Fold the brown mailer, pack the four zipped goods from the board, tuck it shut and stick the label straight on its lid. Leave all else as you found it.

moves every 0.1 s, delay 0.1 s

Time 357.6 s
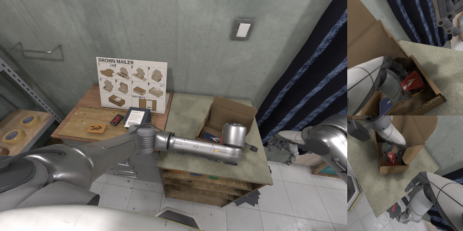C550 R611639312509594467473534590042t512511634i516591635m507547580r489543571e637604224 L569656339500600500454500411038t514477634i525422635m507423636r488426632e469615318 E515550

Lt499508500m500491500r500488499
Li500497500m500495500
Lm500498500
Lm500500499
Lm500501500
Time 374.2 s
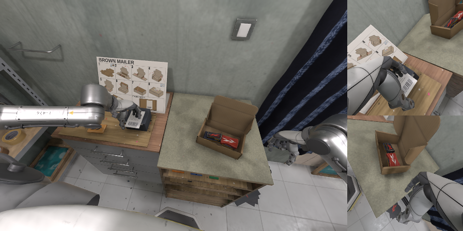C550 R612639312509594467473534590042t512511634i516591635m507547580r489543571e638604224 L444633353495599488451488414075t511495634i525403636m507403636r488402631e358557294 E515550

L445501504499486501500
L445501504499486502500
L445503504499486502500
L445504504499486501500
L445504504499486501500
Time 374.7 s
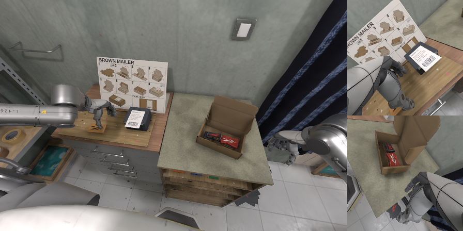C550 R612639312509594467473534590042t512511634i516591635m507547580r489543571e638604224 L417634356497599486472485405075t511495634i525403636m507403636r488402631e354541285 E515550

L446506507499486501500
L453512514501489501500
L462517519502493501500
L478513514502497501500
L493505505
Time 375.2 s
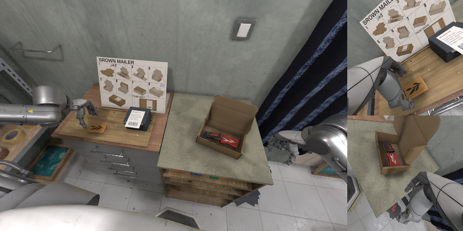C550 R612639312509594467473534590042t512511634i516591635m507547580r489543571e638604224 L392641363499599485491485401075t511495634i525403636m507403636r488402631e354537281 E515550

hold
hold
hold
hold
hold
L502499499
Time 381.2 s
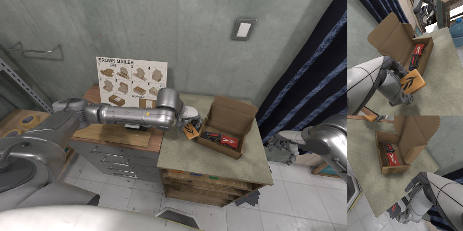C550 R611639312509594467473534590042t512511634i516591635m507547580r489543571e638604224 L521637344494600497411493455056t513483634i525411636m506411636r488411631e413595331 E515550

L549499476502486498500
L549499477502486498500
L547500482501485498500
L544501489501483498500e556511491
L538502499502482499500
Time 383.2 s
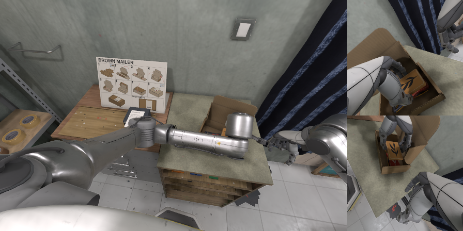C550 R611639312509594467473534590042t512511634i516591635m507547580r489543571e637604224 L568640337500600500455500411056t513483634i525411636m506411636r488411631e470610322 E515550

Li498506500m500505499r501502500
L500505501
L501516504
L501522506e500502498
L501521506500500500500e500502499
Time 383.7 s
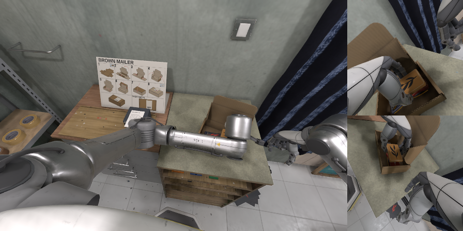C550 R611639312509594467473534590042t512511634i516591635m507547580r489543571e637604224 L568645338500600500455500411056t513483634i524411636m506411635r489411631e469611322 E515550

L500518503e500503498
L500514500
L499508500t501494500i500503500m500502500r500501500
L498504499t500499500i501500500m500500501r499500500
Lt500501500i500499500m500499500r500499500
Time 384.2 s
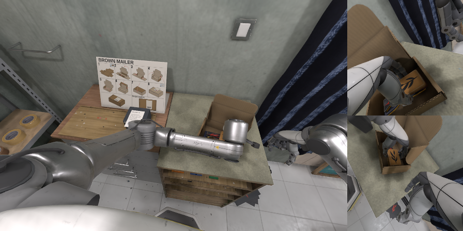C550 R611639312509594467473534590042t512511634i516591635m507547580r489543571e637604224 L569652340500600500455500411057t513484634i524411636m506411635r489411631e469612321 E515550

Lm500499500
L499499500t500501500i499499500m500499500r500498500
Lt500501500i500498500m500498500r500498500
Lt499504500i500496500m500495500r500496500
Lm500495500
Li500499500m500495500r500498500
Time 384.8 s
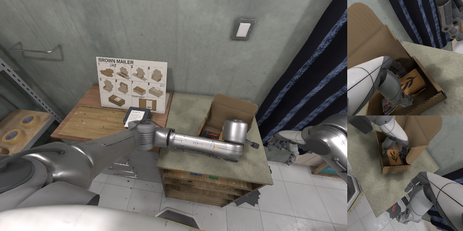C550 R611639312509594467473534590042t512511634i516591635m507547580r489543571e637604224 L569652340500600500455500411064t512487634i524407636m506407636r489408631e469613321 E515550

Lt500501500i500501500
Li500502500m500498499
hold
Lm500500499
hold
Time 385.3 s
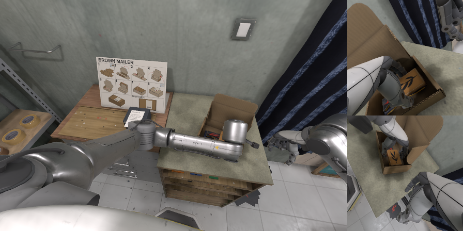C550 R611639312509594467473534590042t512511634i516591635m507547580r489543571e637604224 L569652340500600500455500411067t512489634i524408636m506404635r489407631e469613321 E515550

Lm500501500
hold
Lm500501501
Ri500501501 Lm500501501
Rt499495501i502507501m499501512r500499505 Lm500502501
Rt498488500i505512501m498510533r499502528 Lm500502500
Rt497482499i506515500m498540550r498523552
Rt498484498i507514498m500556542r497562553
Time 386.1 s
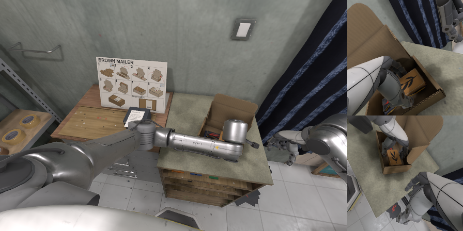C550 R611639312509594467473534590051t511506635i518598637m506548594r489541579e637604224 L569652340500600500455500411066t512489634i524408636m506406636r489407631e469613321 E515550

Ri504509498m501548521r499562533
Rm502528503r501547508
Rm501515500r502520499
Rr501509499
R500498506501501499500 L498493498
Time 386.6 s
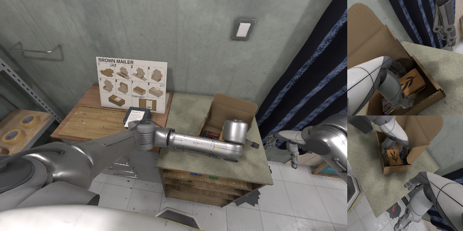C550 R611639312509594467473534590102t509490633i524608636m507608635r488609632e637604224 L569652340500600500455500411065t512489634i524408636m506407636r489407631e469613321 E515550

R503497523501506500500 L498478497
R505495537502510500500 L494469495500502500500t500498500i501500500m500503500r500503500
R507495543503512500500 L486473492500506501500t501495500i501503500m500506500r500506500
R506495543503512500500 L479482489499510501500t501491500i501507500m500509500r500510500
R506494542503512500500 L474488488498513501500t502489500i500510500m500511500r500511500e472495512
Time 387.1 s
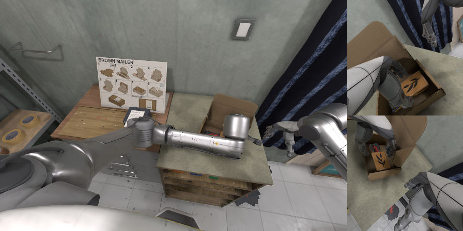C550 R613638325504595469485532594104t509490633i524608636m507613635r488613632e635605236 L566643338500600500452500412062t512487634i525408636m506410636r489409631e467611323 E515550

R505495536503510500500 L473490488498515501500t502490500i500510500m500511500r500511500
R502497519502506499500 L474491489499516501500t502490500i500510500m500511500r500511500
R500498505501502499500 L479488491500513500500t501491500i500511499m500511500r500511500
L486482496502507498500t502491500i500511499m501511499r500511500
L494475502506501496500t502490500i500511500m501508500r500510500
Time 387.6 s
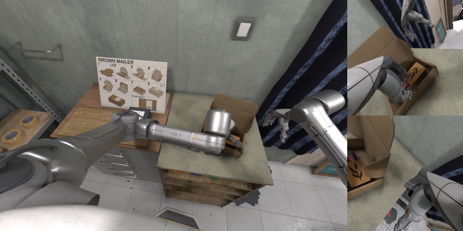C550 R616637340500596471498529596104t509490633i524608636m507613635r488613632e632605247 L554637332499600499431499427031t515472634i525424636m506426636r489426631e452608328 E515550

L502469509509496494500t501495500i500505500m500505500r500505500
L508465513510494492500t500497500i500505500m500504500r500504500e509490506
L510464515510493492500m500501499e512489507
R499499499 L510464515510492492500t501488496i499508497m500504498r500501500e513490506
L510463514511492492500t500498500i500502500m500501500e514490506
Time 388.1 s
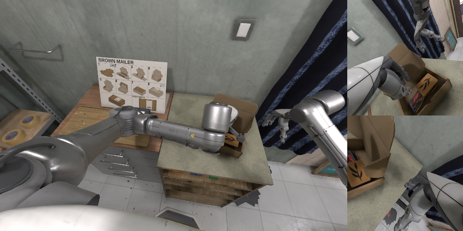C550 R616637340500596471498529596104t509490633i524608636m507613635r488613632e632605247 L556621338510598515437518425013t516464634i525435635m507436635r489436631e453604331 E515550

L510463514511493492500t500494498i499503499m500502500e515489505
L510464515511493492500t501487495i499507498m500503499e514489505
L511467516511493492500t499503501i500499501m500499501e514488505
L512472519510494492500t500496499i500502500m500501500e512488505
L512480523509496493500t498509503i501496501m500498501
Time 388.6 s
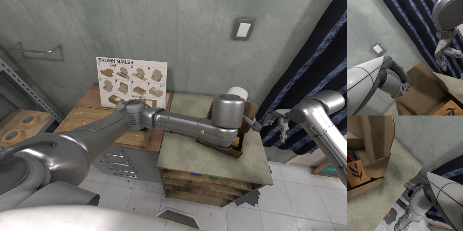C550 R616637340500596471498529596104t509490633i524608636m507613635r488613632e632605247 L563602348520591535452541423000t518453631i524441634m507439634r489436631e461598334 E515550

L512488527508498495500t499505502
L513494529507500496500
L513496530506500496500i500499501e501492505
L510497525505500497500
L505499513
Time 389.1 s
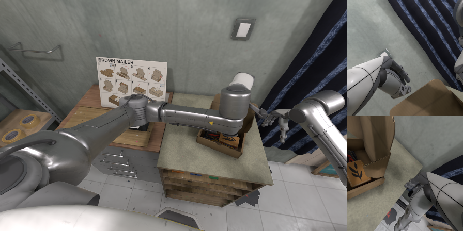C550 R616637340500596471498529596104t509490633i524608636m507613635r488613632e632605247 L572595364527583549459556428009t516462635i525437635m507437635r489436631e464593336 E515550

L500499503
hold
L498499499
hold
hold
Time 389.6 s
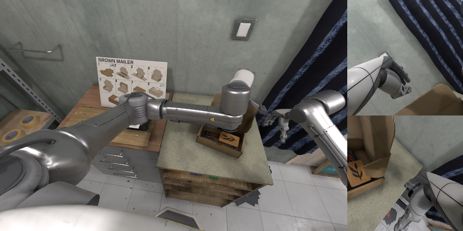C550 R616637340500596471498529596104t509490633i524608636m507613635r488613632e632605247 L573595367528582550459557429009t516462635i525437636m507437635r489436631e464593336 E515550

R498499499
R497498499
R498498499
hold
hold
L499506499
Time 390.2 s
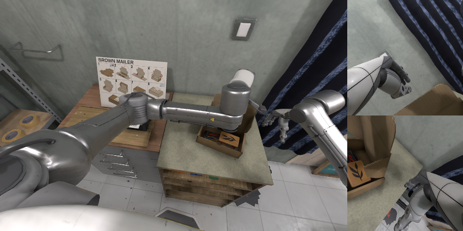C550 R616636340500596471498529596104t509490633i524608636m507613635r488613632e632605247 L573595367528582550459557429009t516462635i525437636m507437635r489436631e464593336 E515550

L499513499501501499500
L498513496
L495510492
L493507486
L490506482e495506497
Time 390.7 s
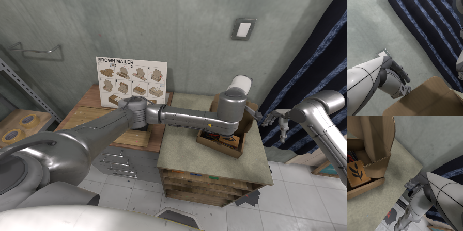C550 R616636340500596471498529596104t509490633i524608636m507613635r488613632e632605247 L572600364529581550459558429008t517461635i525437636m507437635r489436631e462596334 E515550

L488505478e494506497
L487506476t500502500
L487508476
L487509476t499503500
L488511476t499505501e495511493
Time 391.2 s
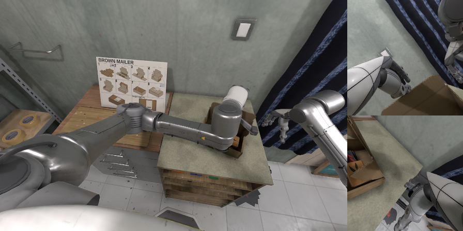C550 R616637340500596471498529596104t509490633i524608636m507613635r488613632e632605247 L566604353529581550459558430006t517459634i525437636m507437635r489436631e459602332 E515550

L488513476e495510493
L488515478
R496500500 L489517479t499504501
R483502505 L489519480
R469504512 L490520481
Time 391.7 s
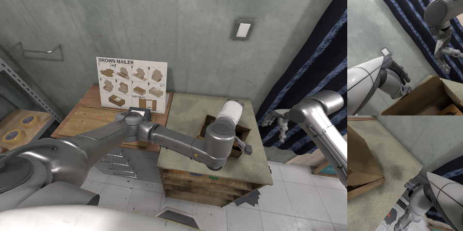C550 R615637340500596471498529596104t509490633i524608636m507613635r488613632e632605248 L560611341529581550459558429009t516462634i525437636m507437635r489436631e456608328 E515550

R462506515499500500500 L490521482e493511491
R461506515 L490522483e493510492
R462507514499501500500 L491523484e492511491
R462506513 L492523485
R461506513499500500500 L493524486t500501500
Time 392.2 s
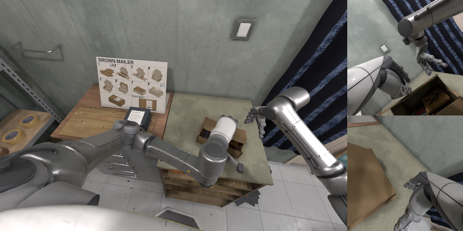C550 R596641348500595469499531595104t509490633i524608636m507613635r488613632e623609258 L556622332529581550459558429010t516463635i525437636m507437635r489436631e452615322 E515550

R462506512 L494525487
R467506508 L494526489t500501500e492508492
R473505503 L495526491t500501500
R477504498 L496527493
R480503496 L496525494
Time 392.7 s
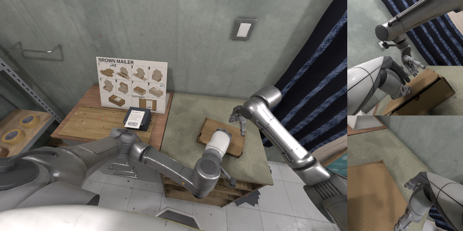C550 R579644353500595468498532595104t509490633i524608636m507613635r488613632e614613267 L553636326529581550459558429009t516462634i525437636m507437635r489436631e448621316 E515550

R488502497 L497515496
L498505498t500502501
hold
hold
R498503495503500500500 L499501498500498500500
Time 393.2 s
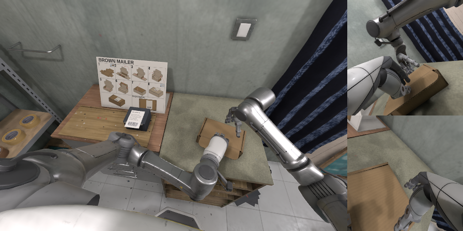C550 R575645352500595469498531595104t509490633i524608636m507613635r488613632e611615267 L553642325529582550459558429009t516462634i525437636m507437635r489436631e446623313 E515550

R496506491507500500500 L497503497500496500500e505502497
R495507489509500500500 L497503496500495500500
R495506489508500500500 L497504496500495500500
R497504493 L497509496
R498502498i501504499 L497514495
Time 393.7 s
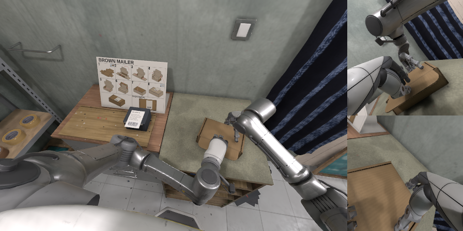C550 R573649349500598480498519598104t509490633i524609636m507613635r488613632e612620259 L551645324525582552465558427008t517461634i525437636m507437635r489436631e448626310 E515550

Ri501504499 L498520491
R499500500499500500500i501505498 L500524487t499506502e501507491
R500499499498500500500i500502500 L500523488t498510503e501506493
R500500500497500500500t500503501 L499521492t498512503e499505494
R500499502495499500500t500503501i500501500 L497521494499500501500t499504501e497504493
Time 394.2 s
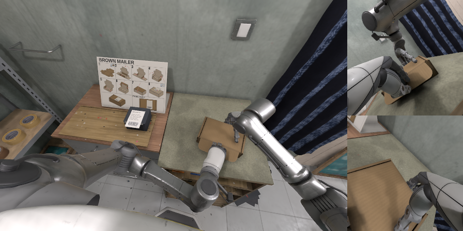C550 R573649349500598478499522598104t509488632i525612635m507613635r488613632e612619260 L551653319526581552465558427011t516463635i525435636m507437635r489436631e448628307 E515550

R499497503492499500500 L496519494t500499499i500502499e497504493
R499496504489500499500 L494515491t501497499i500501499e497504494
R498495504487500499500t500499500 L494509491
R498494505485500500500t500499500i500497501 L498502498501500499500
R498494505485500500500 L502499506503500499500t500499500i500499501
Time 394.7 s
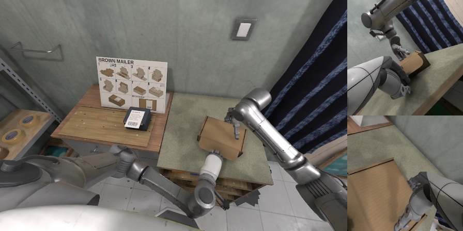C550 R573647350500590457498543590104t509490633i524615634m507613635r488613632e609613272 L549660315525581553465558427008t516463634i525438635m507439634r489436631e446631303 E515550

R498495505486499499500e495480527 L505495511505500498500m500498502
R499496504488499499500i501494502e501476525 L505490513506500497500m500495502
R499496503489500500500i502491503e503475522 L505484513507500497500m500493503
R498497502490500500500i502488504e502477520 L505480513507500497500m500492504
R498498501492499500500i502486505m500498500e501481516 L506475512506500497500m500490505
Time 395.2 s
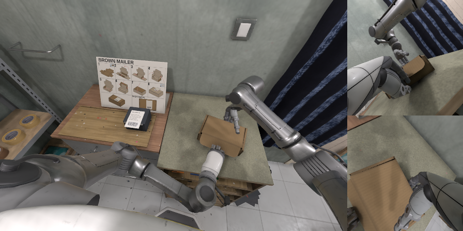C550 R573645352501579438499562579104t509490633i524619632m507614635r488613632e609602284 L552654321529574561468567433005t516462634i524439635m506442633r489437631e448629306 E515550

R499499500495499500500i503486505 L505475511504500498500i501496501m500489505
Ri502486504 L503484507i501498500
R498499498499500501500e500496503 L501493503501501499500m501491503
Li500501500m501493502
L499499501501500500500
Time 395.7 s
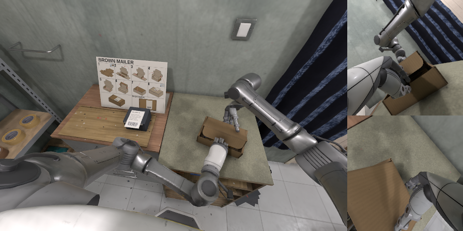C550 R573645353500575434499566575104t509490633i525609636m507612635r488613632e609599286 L554647324531571563469571436010t516462634i525436636m507434637r489436631e449627309 E515550

Lm500496501
Ri501495501 Lm500497500
Lm500498500
L502498503m500499500
Ri500494502e503494502 L504498507501501499500
R500500498503499500500i500492502 L504499507m500499500
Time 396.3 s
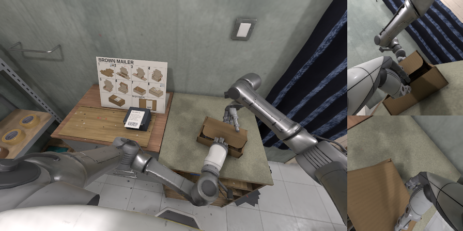C550 R573645353500575434499566575104t509490633i525610635m507612635r488613632e609599286 L554647325530570564469571437010t516462634i525437636m507435636r489436631e450627309 E515550

R500501496507499500500i500491502e513497492 L503501505499500500500
R498502493510500500500i500491502e515502486 L501502502498500501500m500498501
R499502492511500501500 L500502499498501501500
R498503492512500501500 L499501498
R498504493512500501500 L498501498499500501500
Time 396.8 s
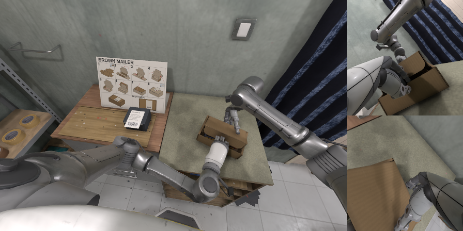C550 R573646352501582443498557582104t508488632i524605637m507612635r488613632e615598281 L555648326531571563469570436008t516462634i525436636m506439635r489436631e450626309 E515550

R499504494511500501500t500502501 L497499497498500501500i499501499m501495502
R499504494509500501500 L497497496497500502500
R499503495506500500500t500503501i501499500 Lm501494502
hold
R498501498502499501500t500503501i502500500 Lm500492503
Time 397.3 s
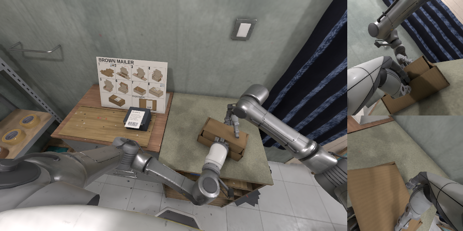C550 R573647350501590457499543590102t509489633i524602637m507612635r488613632e619602274 L554648325529574561467567434007t516462634i524437635m507440634r489436631e450627309 E515550

Ri502500500
Ri502500500 L500498501m500491503
Ri502500500
Lm500491503
R499501497502500500500t500501500 L499494499
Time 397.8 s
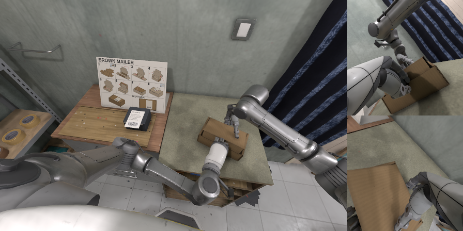C550 R573647350501590457499543590102t509491633i524604637m507612635r488613632e619602274 L554648325529574561467567434008t516462634i524437635m506438635r489436631e450627309 E515550

R501501495502502500500 L497486497m500491503e501496505
R503501493502504501500 L497480499497501501500m501492502e500493509
R503501493501504501500t500499500 L499478504492502504500m501495501e500491512
R503500494501504500500 L502478509488503507500m501498500e501489514
R503500495501504500500 L503478512486504508500m500498501e503487516
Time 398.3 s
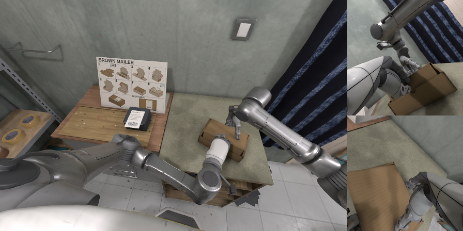C550 R574648348498591458504542591102t509491633i525605637m507612635r488613632e620603272 L554641325527580554463560429010t516462634i524437635m507434636r489436631e450625312 E515550

R503499497500503500500i500499500 L504481514485505508500m500498501e504485517
R503496501498501500500i500503500 L505484514486504507500i501499501m499503500e505485517
R503494505497500500500i499507499 L507491516490503505500m500505499
R502493507497500501500i499507498 L510502520m500505498
R501494505497500500500i499505499 L509510518
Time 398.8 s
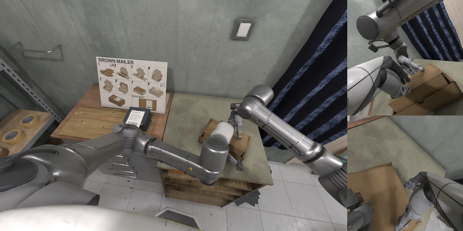C550 R576646349496589455507545589104t509490633i525609636m507612635r488613632e621602272 L557635332519593532452538421010t516462634i525437636m507435637r489436631e452618319 E515550

Rt500499500 L505515510500500500500
R499498500500500500500 L501517503
L498516498e496503497
L498514497t500501500e496502498
L498512498
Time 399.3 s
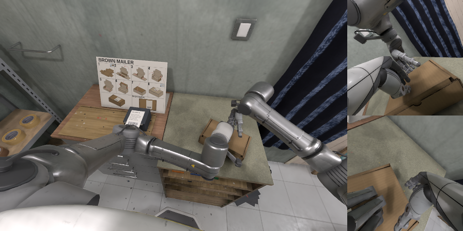C550 R577645350496588453507547588104t509489633i525612635m507612635r488613632e620601274 L559643336519593532452537421008t517461634i525437636m507437635r489436631e452618319 E515550

L498508499
L498504499t500503501
hold
L499500499
Lt499504501
R500492500 L499494499t499508501i500497500m500497500r500497500
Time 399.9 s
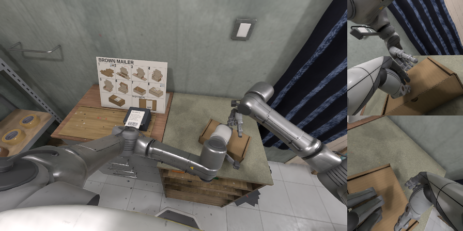C550 R577645350496588453507547588104t509490633i525612635m507612635r488613632e620601274 L559646336519593532452537421007t517460634i525437636m507437635r489436631e451619318 E515550

R501480501 L498483498t498513501i500493500m500493500r500493500
R503474500501498500500t500504501i500494501m500496500r500497500 L492474497501500499500t498509500
R505478495503494501500t501507501i500490501m500493500r500493500 L482473497502499498500t500503499e489494507
R506484491506490502500t502510501i500488501m500490500r500490500 L468479497503498498500e476496506
R507491488507487503500t501509500i500489500m500489500r500489500 L455486497505497498500t500498500e462500501
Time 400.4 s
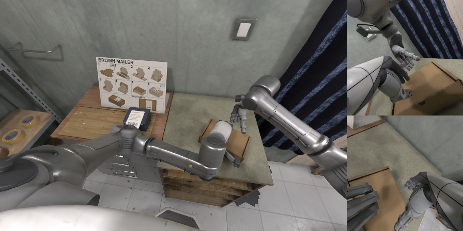C550 R579636349498590456501544590096t509494634i524604636m506607635r488608632e624597272 L554636335520592534453540421024t515471634i525430636m507430635r489429631e446617320 E515550

R508496486508485503500i500490500m500489500r500489500 L447491496506496498500e453501496
R508497485508485503500i500490500m500489500r500489500 L445492497506496497500e449499493
R509498484508485503500t498488498i500490500m500489500r500489500 L444493497506496497500e447497491
R509498484508485503500i500490500m500489500r500489500 L444494497506496497500e447495489
R509498485508485504500i500489500m500489500r500489500 L445494498506496498500e446492487
